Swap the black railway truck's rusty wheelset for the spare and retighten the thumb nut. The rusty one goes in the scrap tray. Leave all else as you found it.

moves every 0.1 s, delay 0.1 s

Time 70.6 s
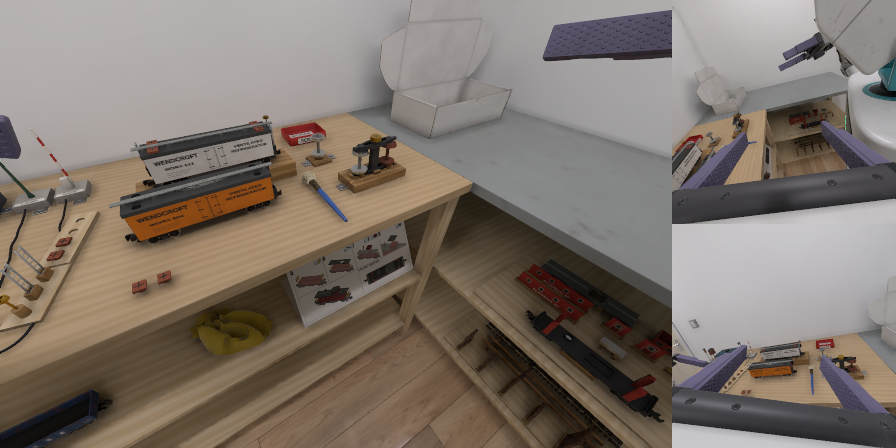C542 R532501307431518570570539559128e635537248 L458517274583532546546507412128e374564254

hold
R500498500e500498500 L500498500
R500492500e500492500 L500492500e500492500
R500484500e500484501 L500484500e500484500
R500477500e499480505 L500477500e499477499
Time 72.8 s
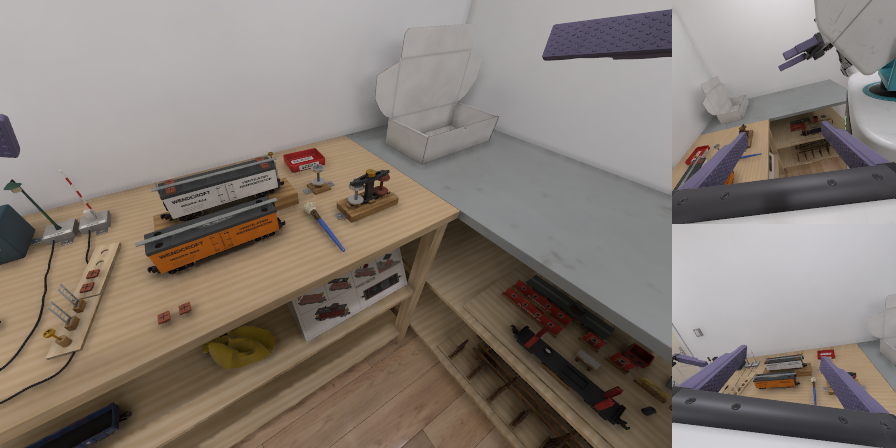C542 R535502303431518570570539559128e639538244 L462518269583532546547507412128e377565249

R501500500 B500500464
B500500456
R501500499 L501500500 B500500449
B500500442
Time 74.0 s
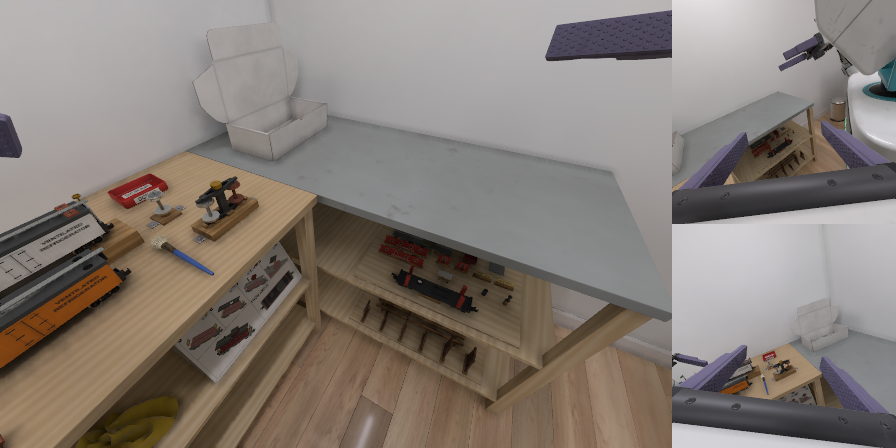C542 R538500303434518573573539556128e638536239 L463517273585532542543507410128e377563256

B500500426
B500500430
B500500436
B500500442
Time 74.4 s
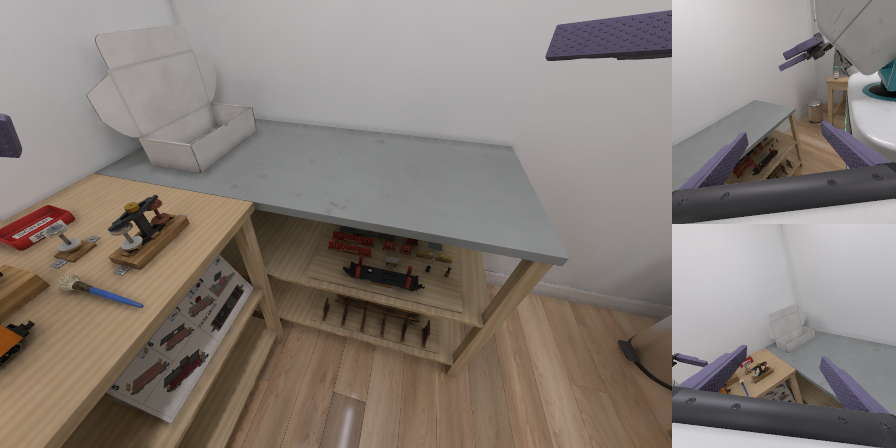C542 R536501304433518572572539557128e637537241 L461517273584532543544507410128e376564256

B500500448
R499500500 B500500455
B500500464
B500500473
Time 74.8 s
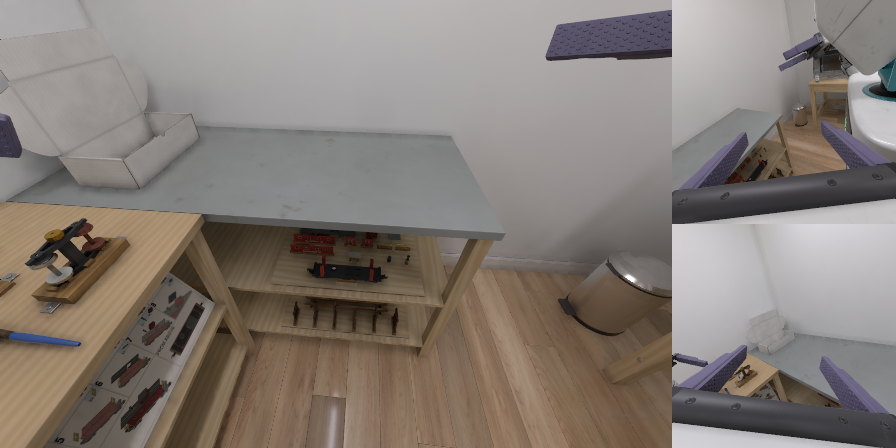C542 R533503304433518572572539557128e634539242 L458519273584532544544507411128e373566255

B500500482
R499500501 L499500500 B500500492
B503500502
B511500511
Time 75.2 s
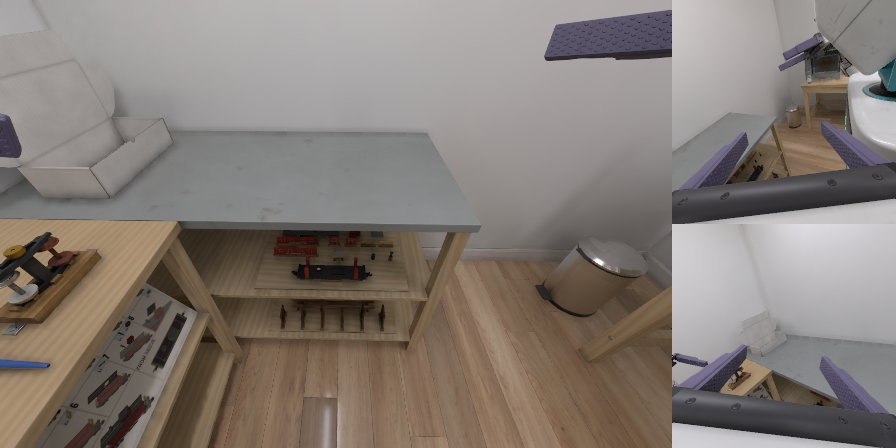C542 R531499304431518570570539559128e634535245 L458516271583532546546507412128e373562251

B522500521
B533501530
R499500502 B542502539
R498500501 L499500501 B549502546
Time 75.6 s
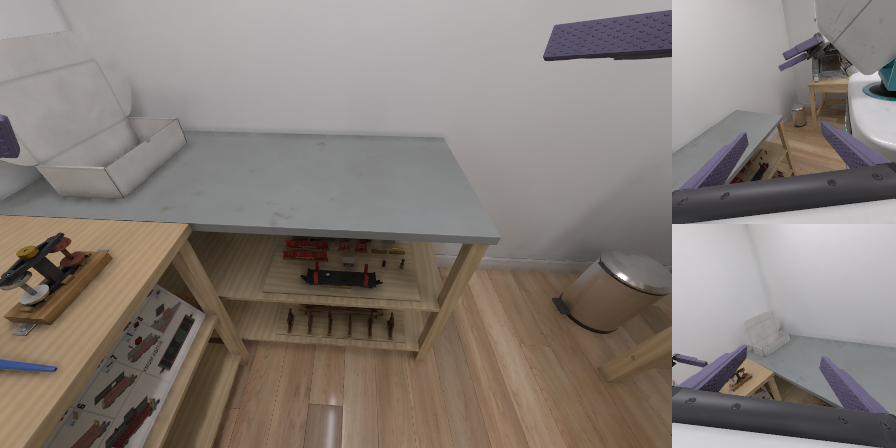C542 R530502309430518569569539561128e634538253 L457518274582532548549507413128e373565252

B555502552
B560503557
B564504561
R499500501 B566504563
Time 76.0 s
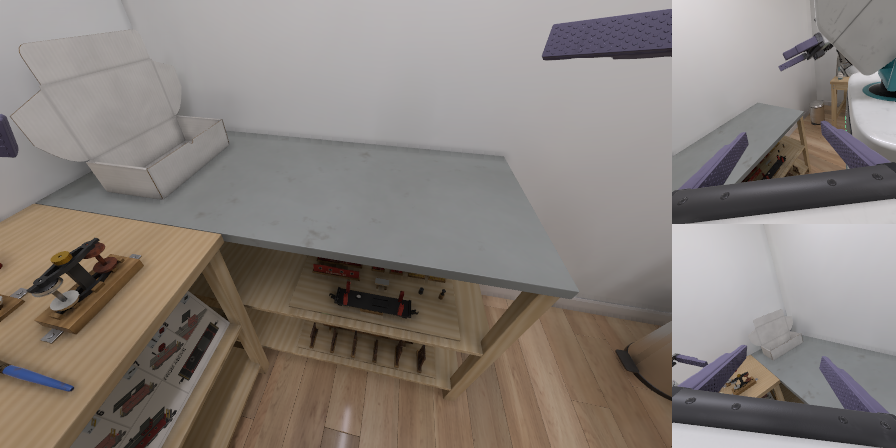C542 R532500308429518569569539561128e636536252 L459516273582532548549507413128e375563251

B566504563
B564504561
B561504558
L499500499 B556503554
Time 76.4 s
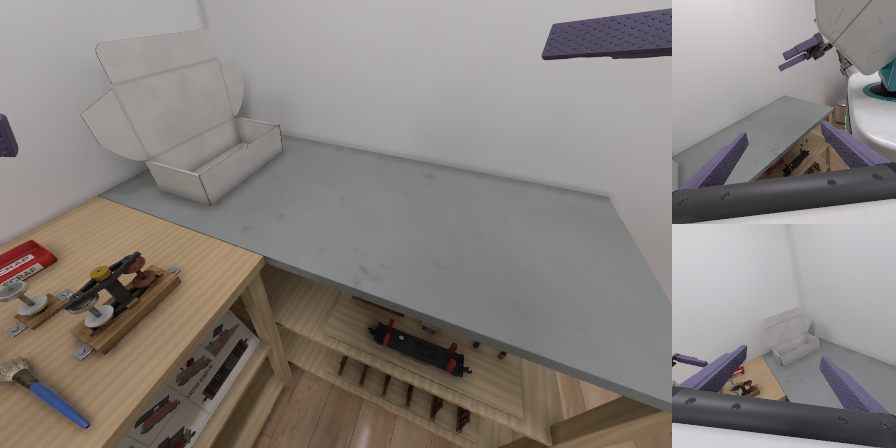C542 R531505311429518568569540561128e636541255 L459521275581532548549507413128e375568253

B550502548
B543502541
B535501533
L500500499 B525500524
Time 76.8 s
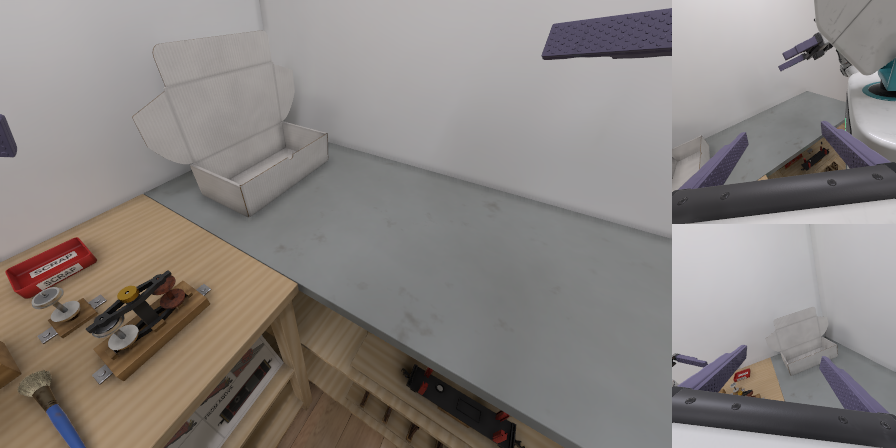C542 R530500309430518569569540560128e633537252 L457517274582532547548507413128e372563252

B515500515
R502499498 B506500507
R501499498 L501500499 B500500509
B499500520
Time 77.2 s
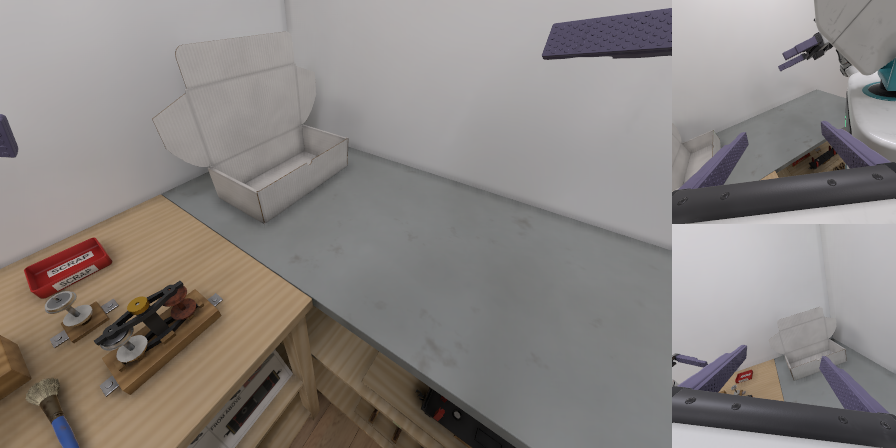C542 R536501302431518570570539559128e639538243 L463518269583532546546506412128e378565248

L499500500 B500500534
R498501501 B501500547
L499500500 B500500557
B500500565
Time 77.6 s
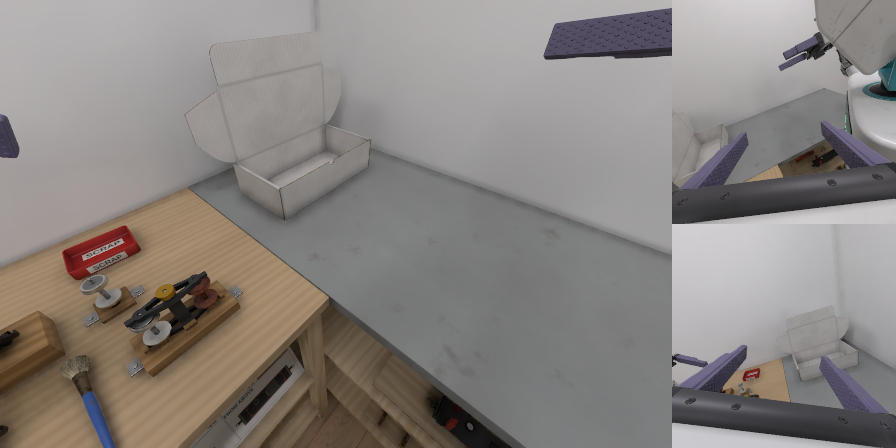C542 R531498305430518569569539561128e636535249 L458515270582532548548507413128e374562248

B500500570
L500500500 B501500572
B500500571
B500500568
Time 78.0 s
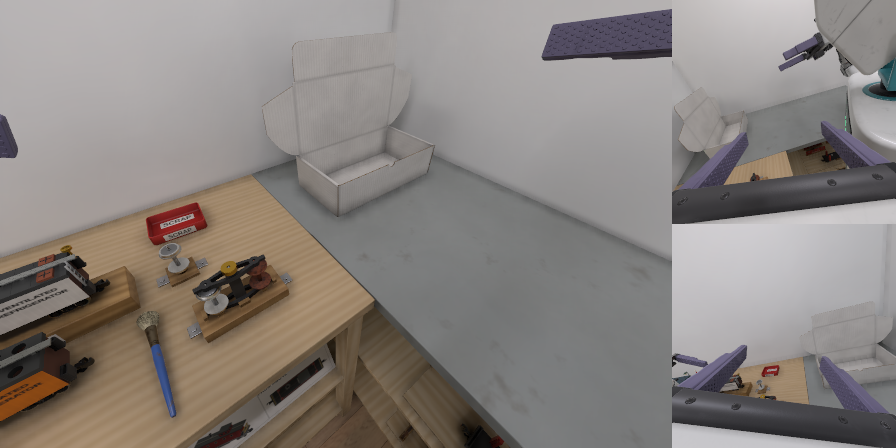C542 R525503307429518569569539561128e630540251 L453520272582532548548507413128e369566250

B500500563
B500500554
B500500544
B500500531
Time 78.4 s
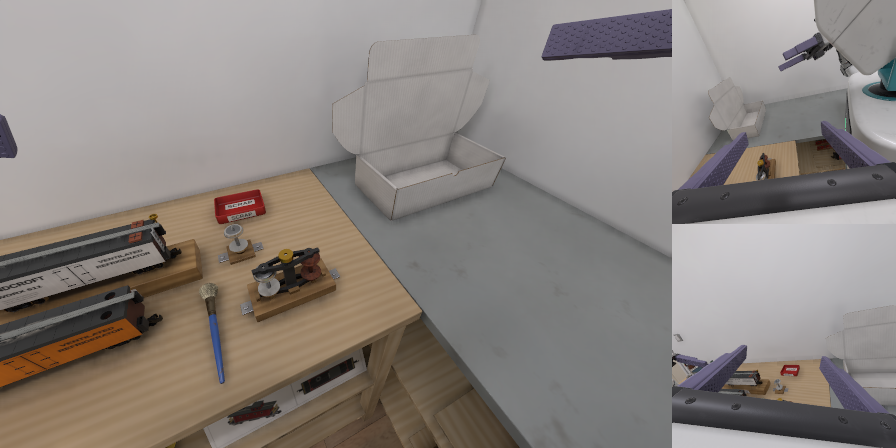C542 R531502306430518569569539560128e635539249 L458519271582532548548507413128e374566249

B500500518
R501500500
L501500501
hold
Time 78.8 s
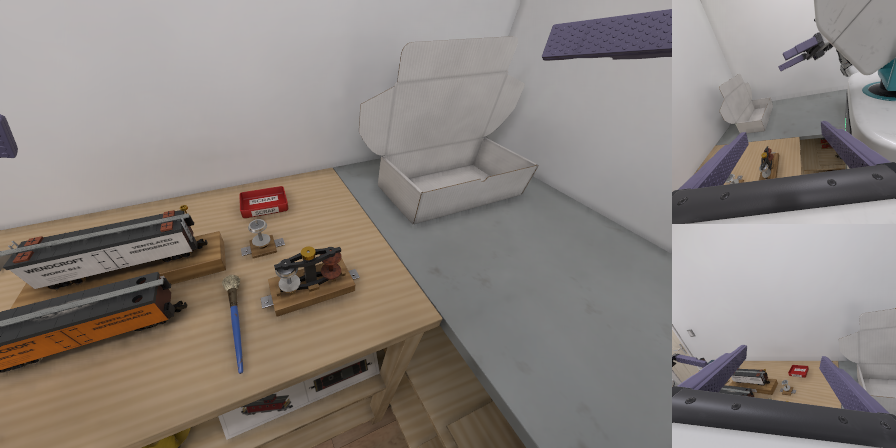C542 R533500304432518571571539558128e635536244 L458516271583532545546507411128e374563252

hold
hold
R499501502498499501460
R497502505496499502460
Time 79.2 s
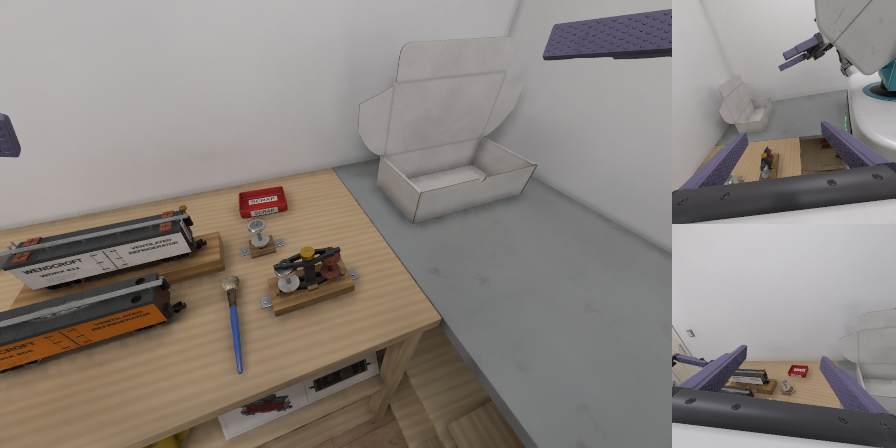C542 R533500304432518571571539558128e635536244 L459516271583532545546507411128e374563252

R495504510492498503460
R492505514489497504500
R489509518486496504460
R485511519484496504460
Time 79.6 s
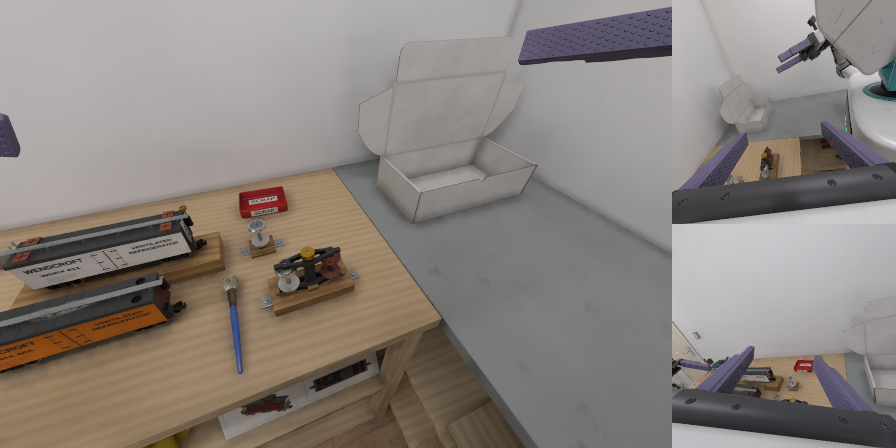C542 R530501308429523566567549556092e632537252 L459516271583532545546507411128e374563252

R482514518483496502475
R480517517483496501500
R477519516482496500500
R475521515482496499500
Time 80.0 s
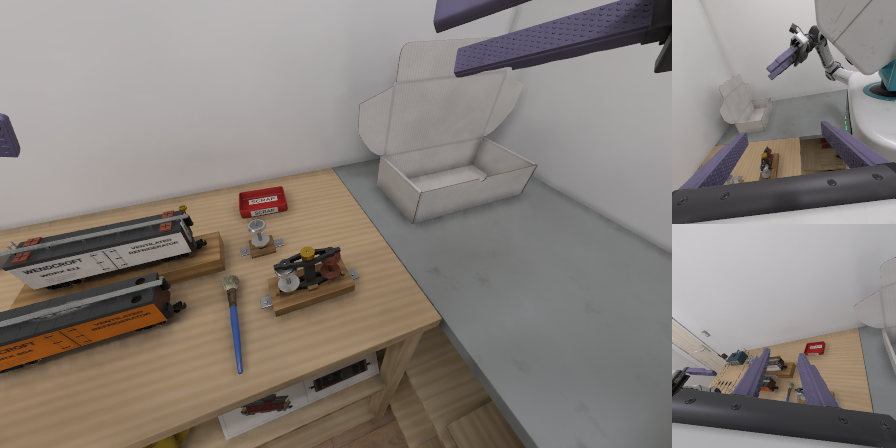C542 R523507316423535554562565545048e625538267 L459516271583532545546507411128e374563252

R474524513483496496500
R473526510484496495500
R472527508485497493500
R472529507485497492500
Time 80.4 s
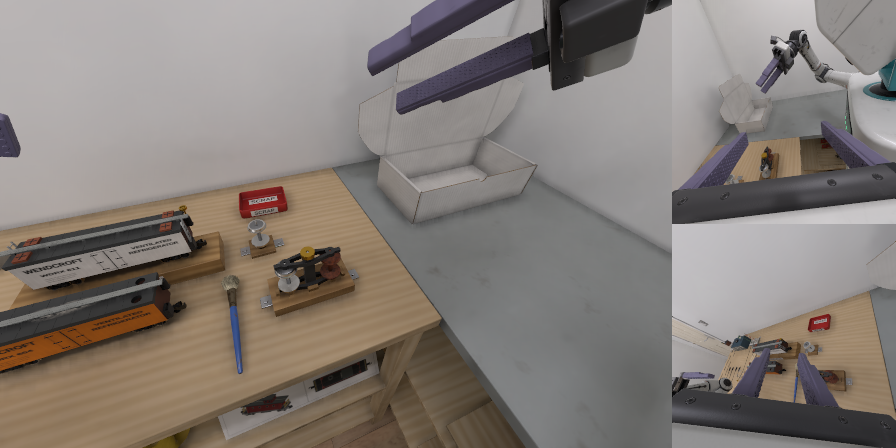C542 R511518322422552537562572530048e613537280 L459516271583532545546507411128e374563252

R472531505485498490500
R474532502486499489500
R476532501488499488500
R478532500489499487500
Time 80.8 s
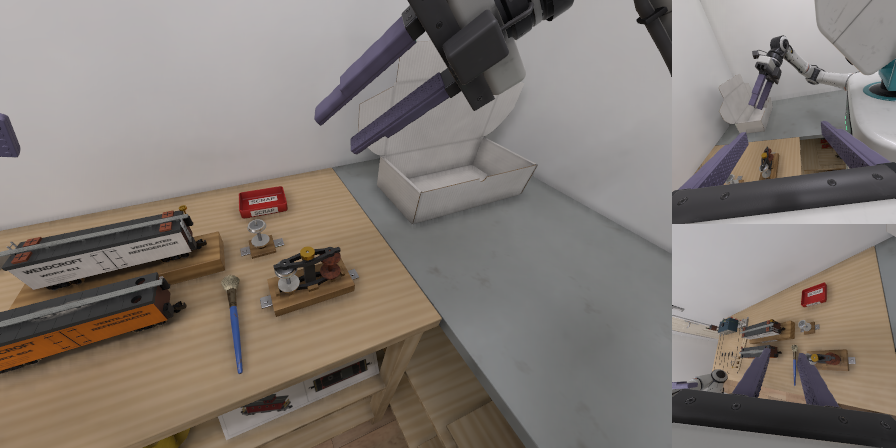C542 R499532324431569520572567516048e599534291 L459516271583532545546507411128e374563252

R480532499490500486500
R483532499491501485500
R486531499492502484500
R489529500493503483500
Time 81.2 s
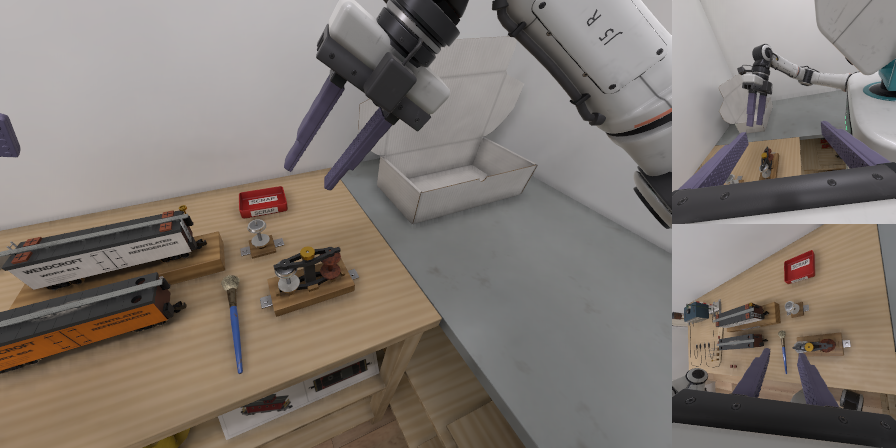C542 R490546324447585506585552507048e585530298 L459516271583532545546507411128e374563252

R492527500495503483500
R495525500497503483500
R498523501498504483500
R500521502499505483500e472487500
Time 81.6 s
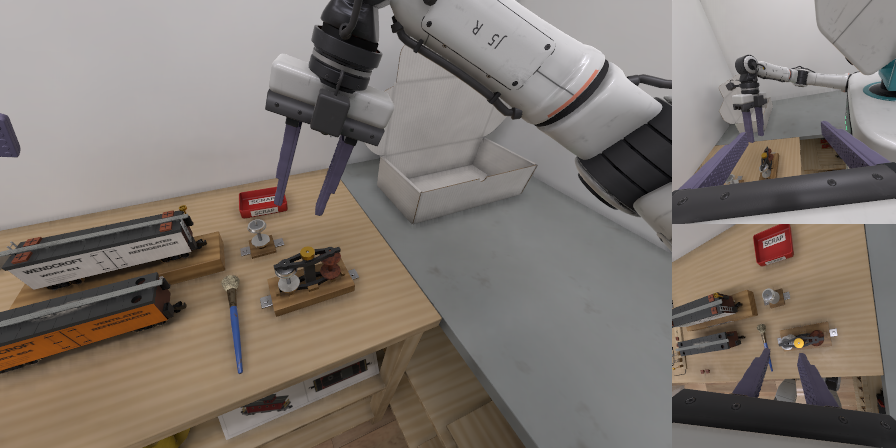C542 R486559324472596500596528499048e570526301 L459516271583532545546507411128e374563252

R502521503500505485500e478484498
R503520503500504487500
R502520502500503491500
R501519501500502495500
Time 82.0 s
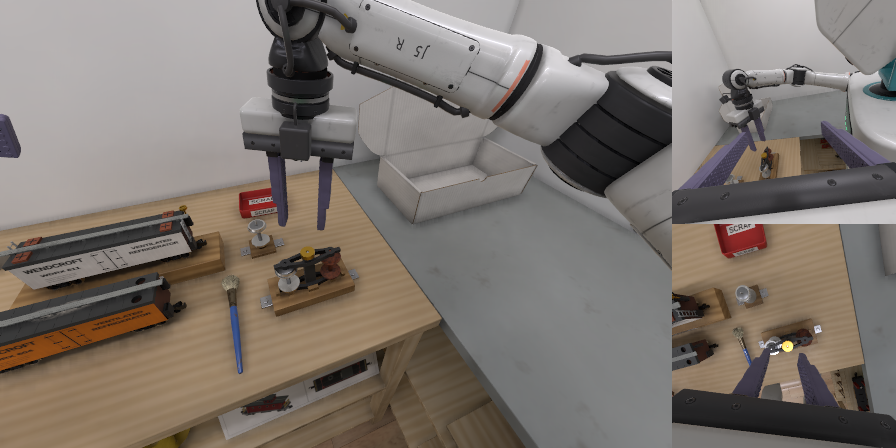C542 R487568325495600500600505492048e559521300 L459516271583532545546507411128e374563252

R501515501
R500510500501500499500
R500505500
R500502500500500500500
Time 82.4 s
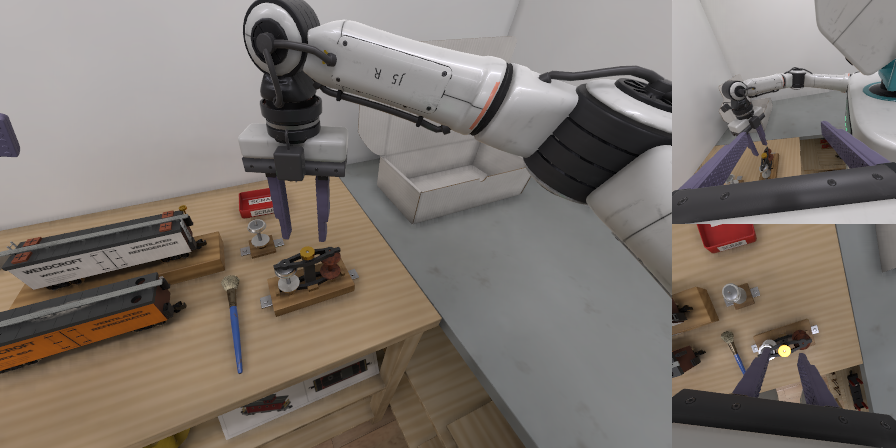C542 R487575325500600500599500490048e557523301 L459516271583532545546507411128e374563252

hold
R500500500
hold
R500504500
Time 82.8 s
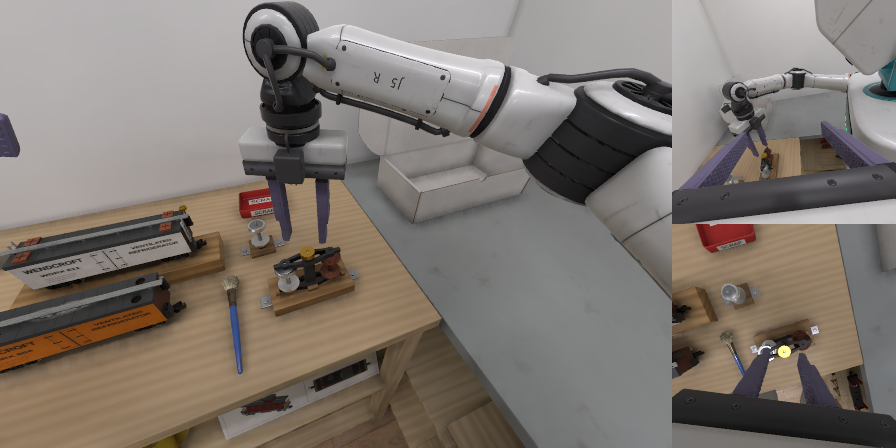C542 R487575325500600500599500490048e557523301 L459516271583532545546507411128e374563252

R500508500
R500513499
R501517499
R501517500
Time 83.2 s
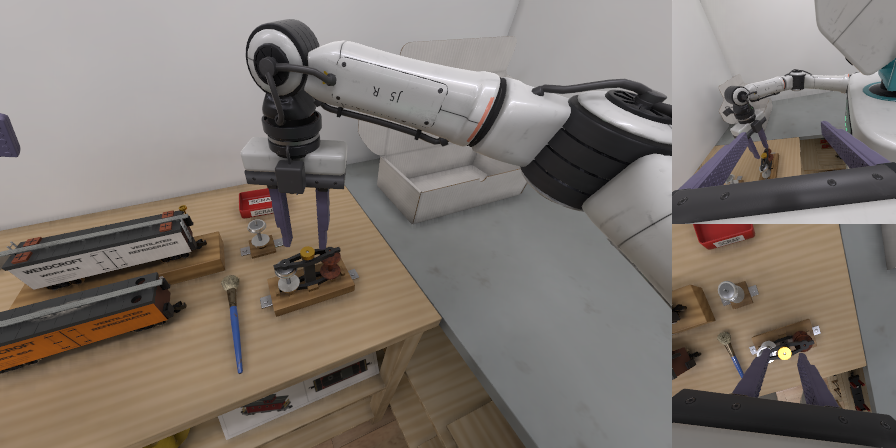C542 R487580325500600500599500490048e557525301 L459516271583532545546507411128e374563252

R500514500
R500510500
R500507500
hold
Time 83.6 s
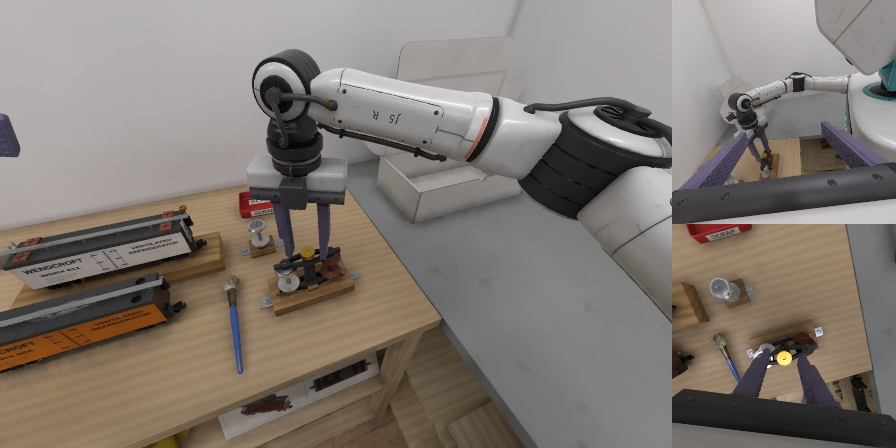C542 R488585325500600500599500490048e558528301 L459516271583532545546507411128e374563252

hold
R500500500500500500460
R500500500500500500460
R500500500500500500460
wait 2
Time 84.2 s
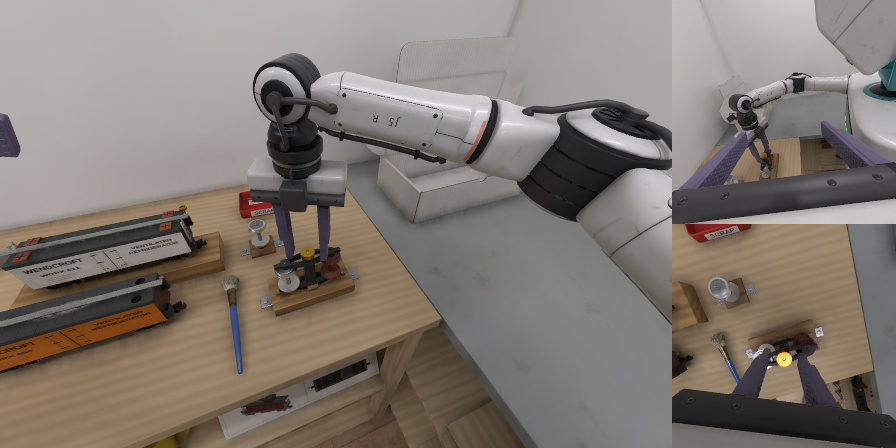C542 R488586325500600500599500490040e558529301 L459516271583532545546507411128e374563252

R500499500500500500470
hold
hold
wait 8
R500498500500478500500
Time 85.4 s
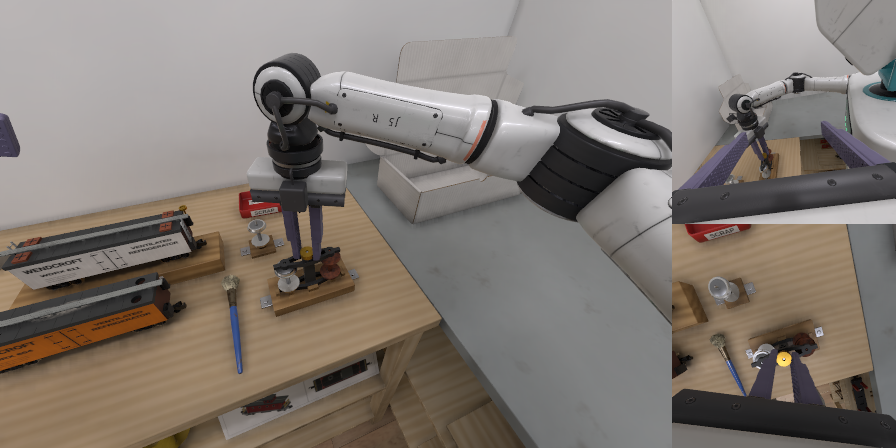C542 R488586325500600500599500490023e558529301 L459516271583532545546507411128e374563252

R500498500500456500500
R500499500500449500500
R500499500500449500500
R500499500500449500500
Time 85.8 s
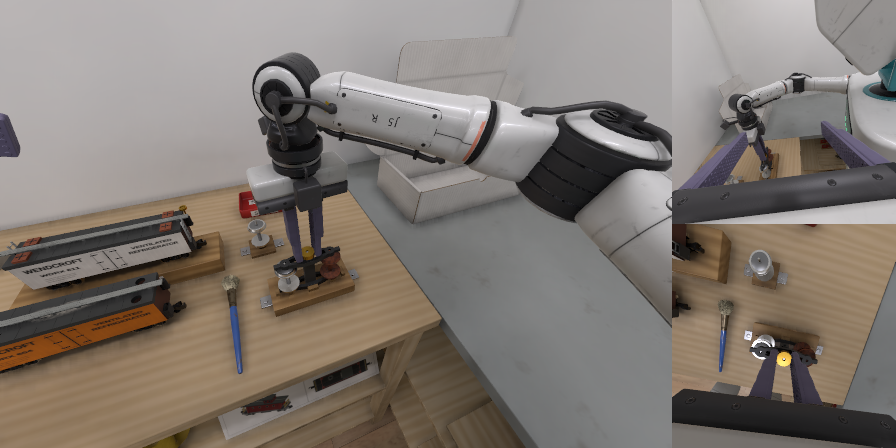C542 R487586325500600500587500550023e558529301 L459516271583532545546507411128e374563252

R500499500500449500500
R500499500500449500500
R501499500500449500500
R501499500500449500500
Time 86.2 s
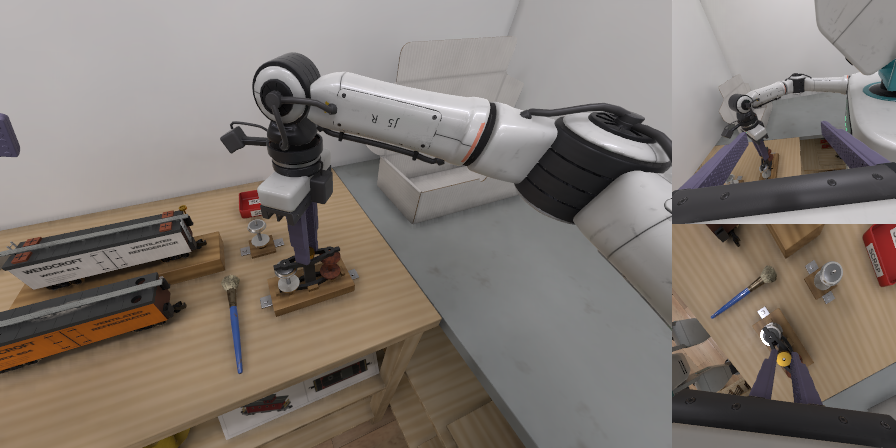C542 R487586325500600500527500596023e558530302 L459516271583532545546507411128e374563252

R500499500500448500500
R500499500500448500500
R500499500500449500500
R500499500500449500500
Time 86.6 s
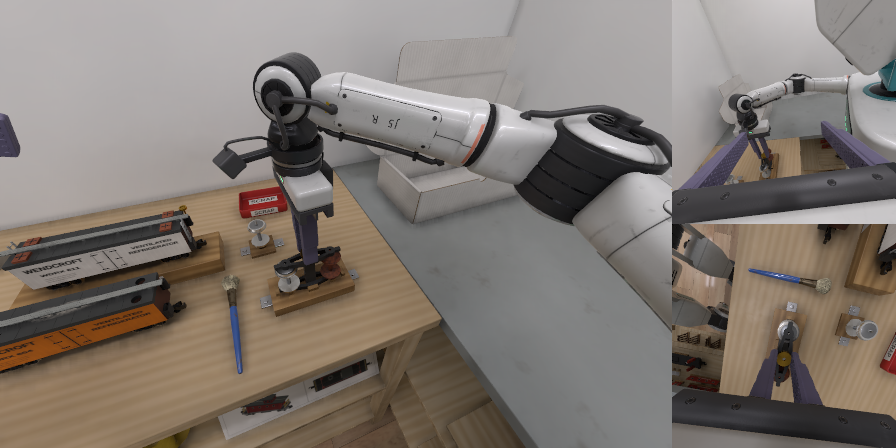C542 R488586325500600500450500587023e558530302 L459516271583532545546507411128e374563252

R500499500500449500500
R500499500500449500500
R500499500500449501500
R500499500500448501500
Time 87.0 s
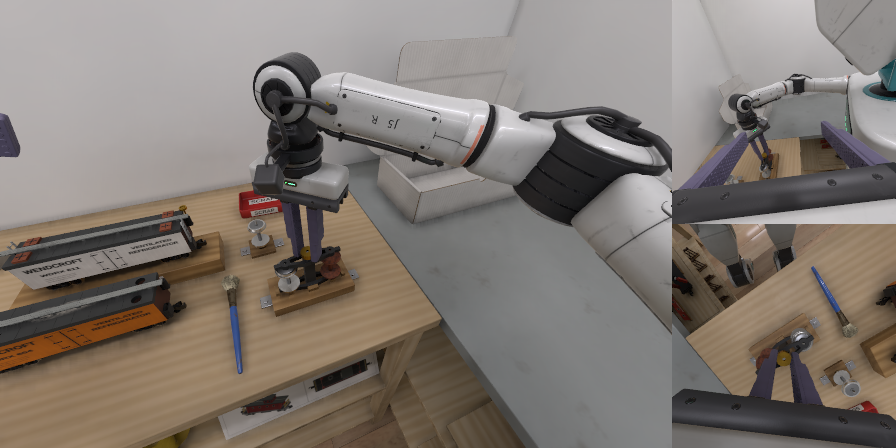C542 R488586325500600500404500527023e558530302 L459516271583532545546507411128e374563252

R500499500500448500500
R499499500500449500500
R499499500501449500500
R500499500501449501500
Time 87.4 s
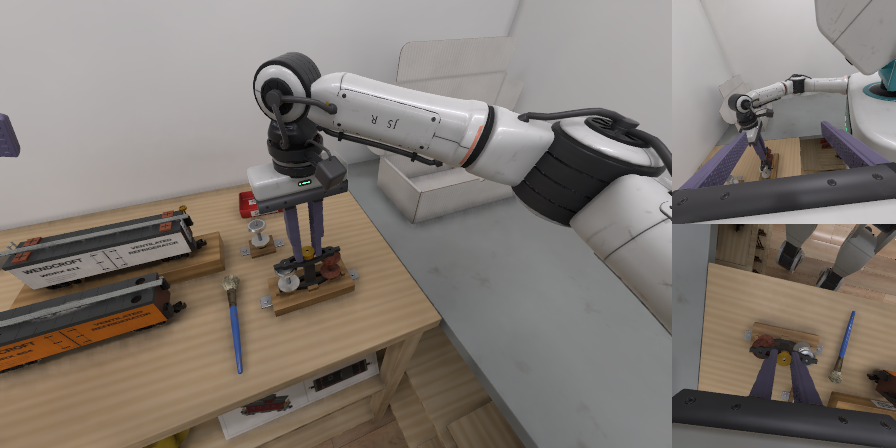C542 R488586325500600499413500451023e558531302 L459516271583532545546507411128e374563252

R500499500500452501512
R500499500500471500500
R500499500
hold
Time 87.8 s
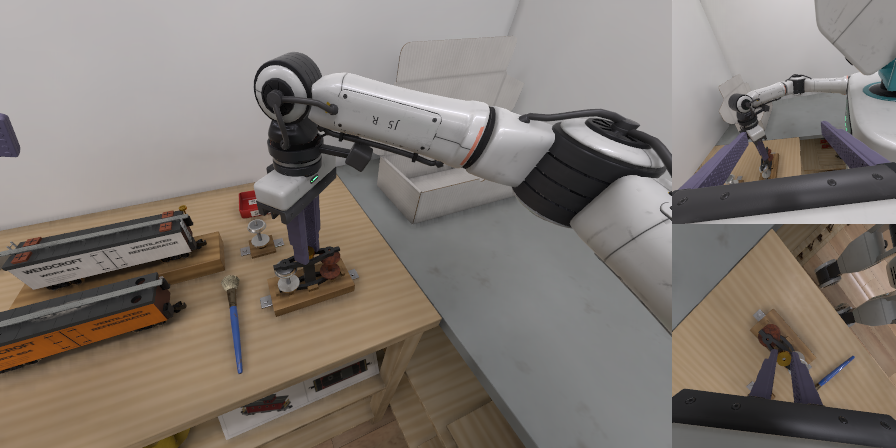C542 R488586325500600500452500412026e558531302 L459516271583532545546507411128e374563252

hold
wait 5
R500501500
hold
hold
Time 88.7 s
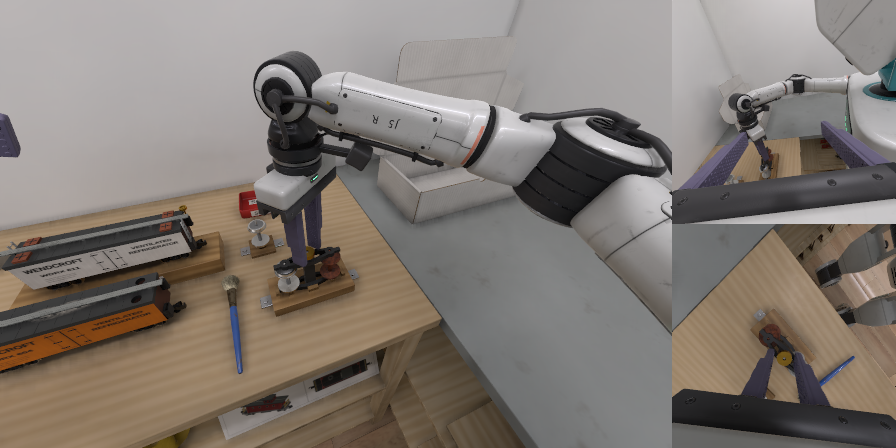C542 R488585325500600500451500413035e558531302 L459516271583532545546507411128e374563252

hold
R500500500500522500500
R500500500500545500500
R500500500500553500500
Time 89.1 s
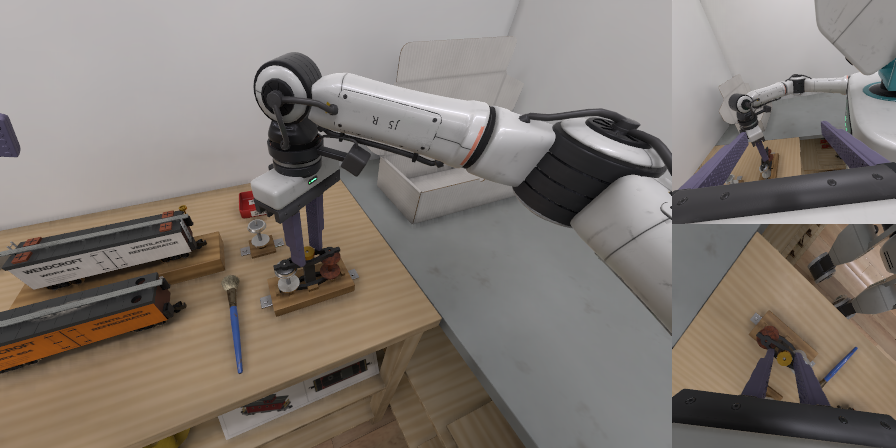C542 R488586325500600500432500426035e558531302 L459516271583532545546507411128e374563252

R500500500500554500500
R500500500499554500500
R500500500499553500500
R500500500500553500500
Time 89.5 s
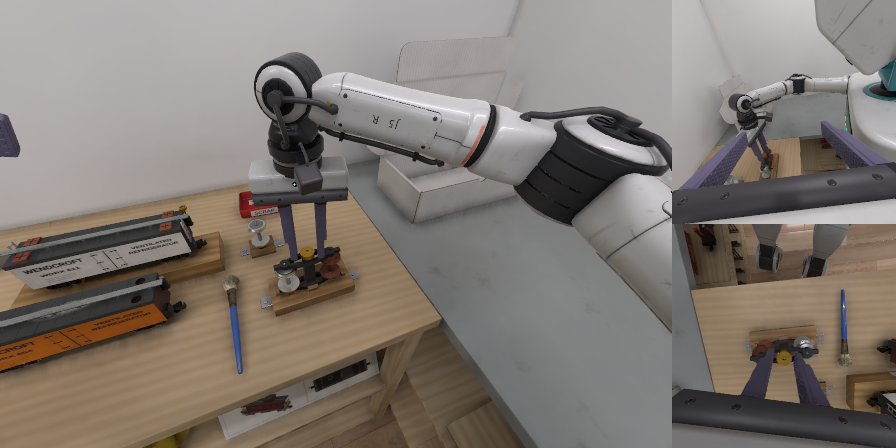C542 R488586325500600500400500499035e558530302 L459516271583532545546507411128e374563252

R500500500500554500500
R500500500500554500500
R500500500500553500500
R500500500500553500500
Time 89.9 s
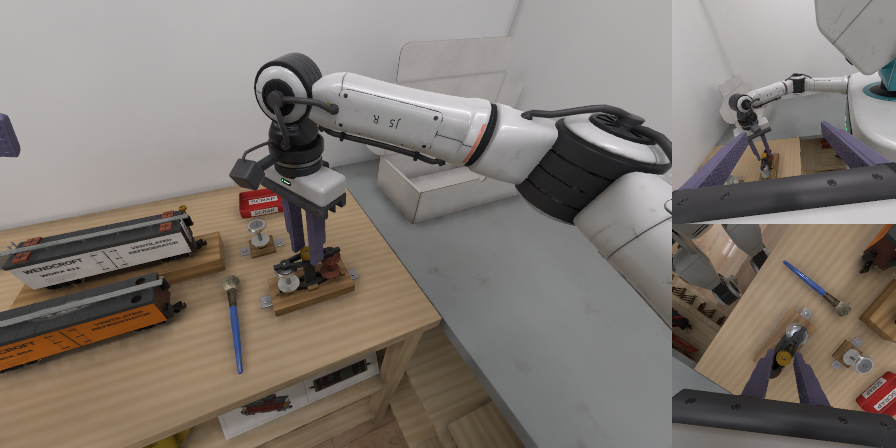C542 R488586325500600500431500573035e558530302 L459516271583532545546507411128e374563252

R500500500500554500500
R500500500500554500500
R500499500500553500500e500502500
R500499500500553500500
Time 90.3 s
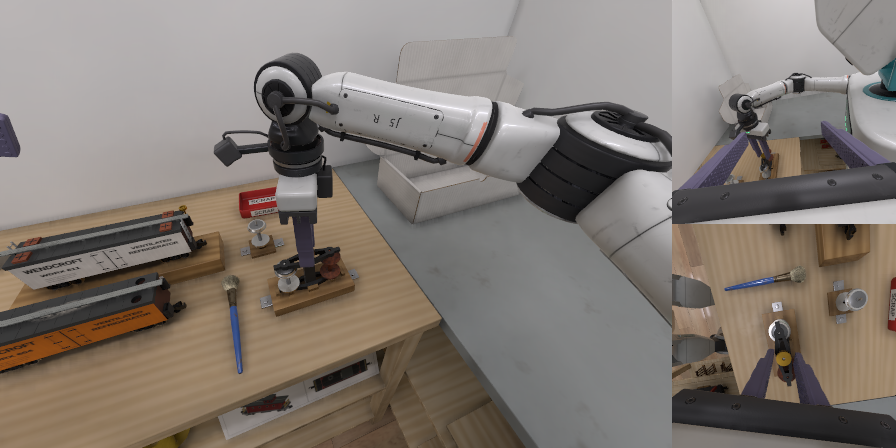C542 R488586325500600500506500600035e558529302 L459516271583532545546507411128e374563252

R500500500499554500500
R500500500499554500500
R500500500500553500500
R500500500500553499500
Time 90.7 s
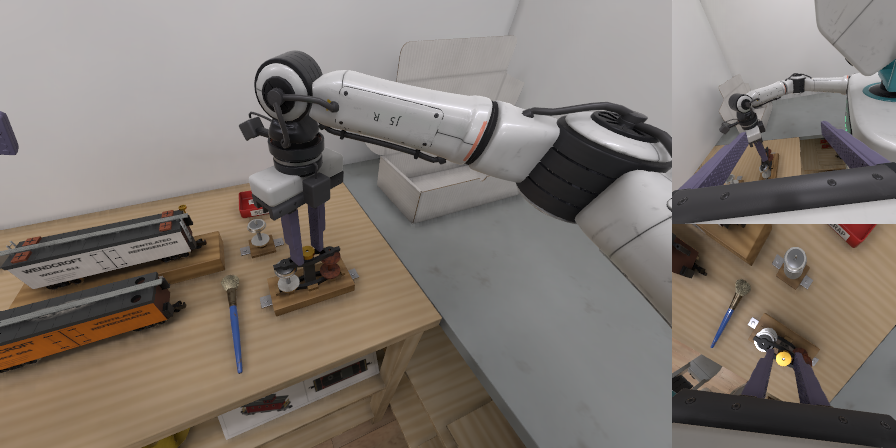C542 R488585325500600500577501564035e558529302 L459516271583532545546507411128e374562252

R500500500500554499500
R500500500500554500500
R500500500500553500500
R500500500500553500500
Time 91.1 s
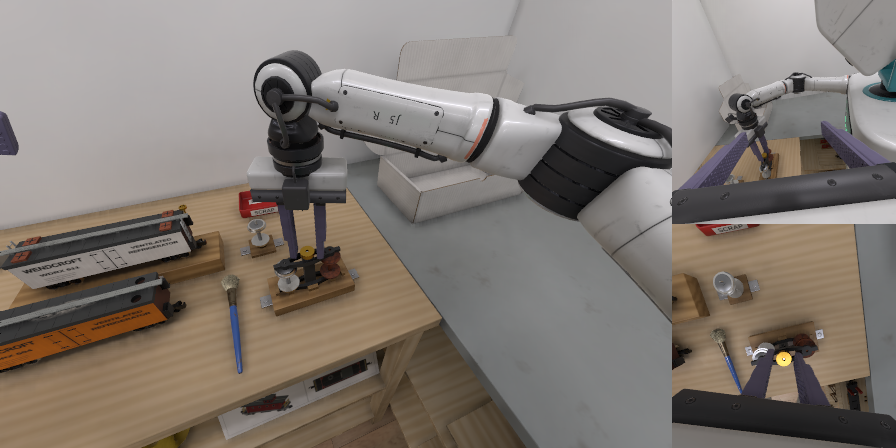C542 R488585325500600500599500487035e558529301 L459516271583532545546507411128e374562252

R500500500500554500500
R500500500500554500500
R500500500500553500500
R500500500500553500500
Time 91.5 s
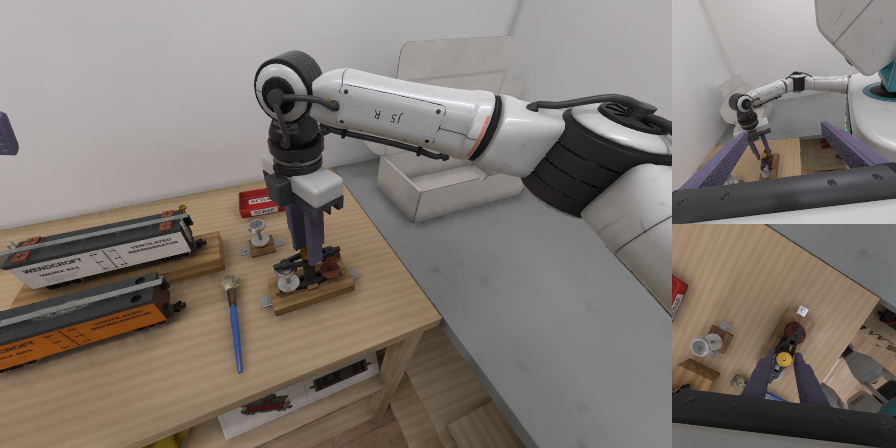C542 R488585325500600500558500419035e559528301 L459516271583532545546507411128e374562252

R500500500499550500465
R500500500499530500500
R500500500500505500500
R500500500500477500500
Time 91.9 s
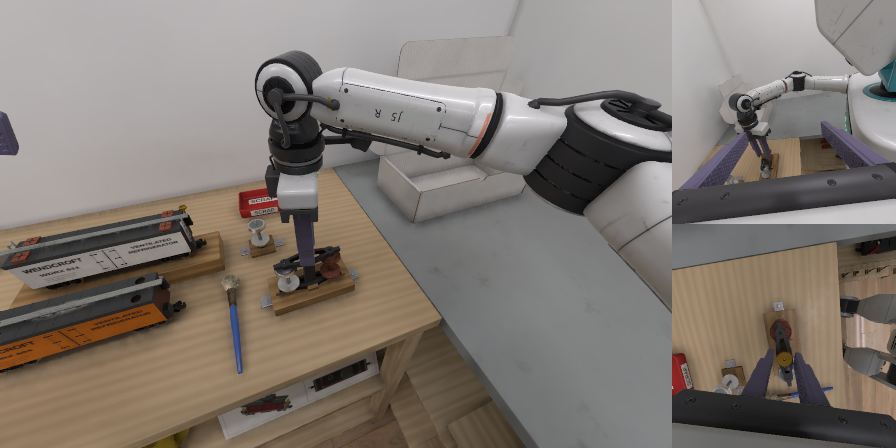C542 R488585325500600500506500400033e559527301 L459516271583532545546507411128e374562252

R500500500500456500500
R500500500500448500500
R500500500500447500500
R500500500501446500500
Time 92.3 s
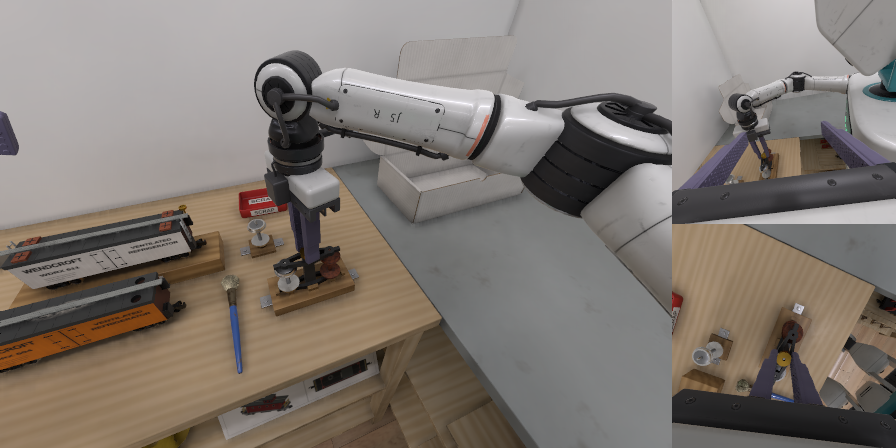C542 R488585325500600499565500424023e558527301 L459516271583532545546507411128e374562252

R500500500501446500500
R500500500500447500500
R500500500500447500500
R500500500500446500500
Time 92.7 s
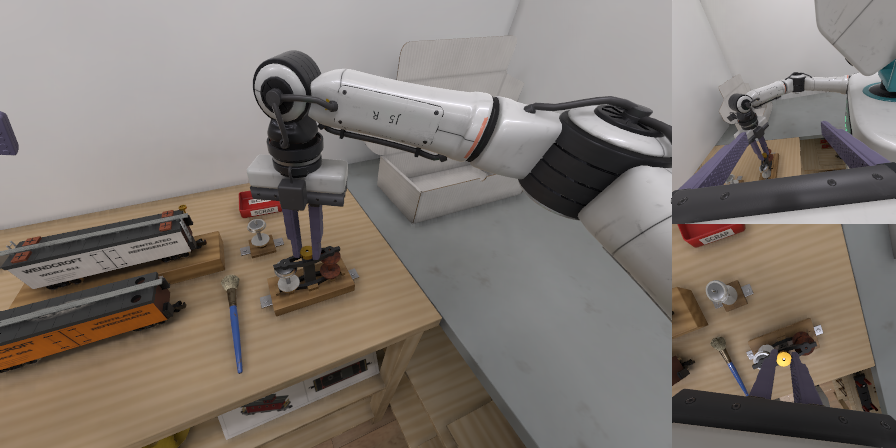C542 R488585325500600500600500495023e558528301 L459516271583532545546507411128e374562252

R500500500500446500500
R500500500500447500500
R501500500500447500500
R501500500500446500500
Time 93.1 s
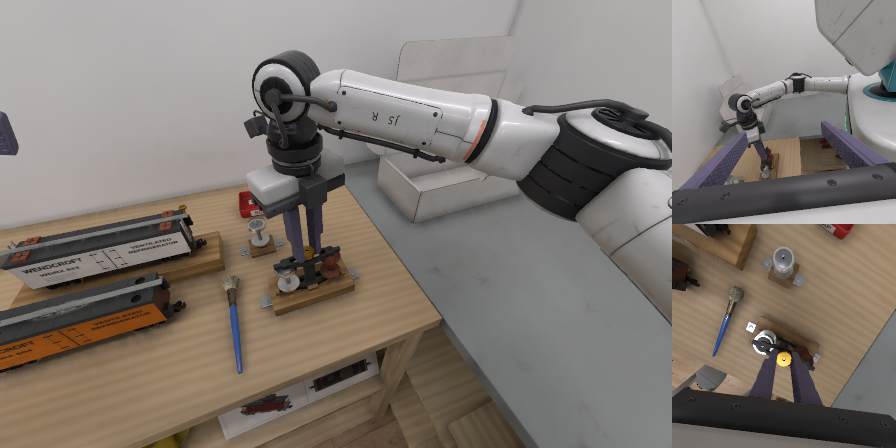C542 R487585325500600500572500570023e558529301 L459516271583532545546507411128e374562252

R501500500500446500500
R500500500500447500500
R500500500500447500500
R500500500500447500500
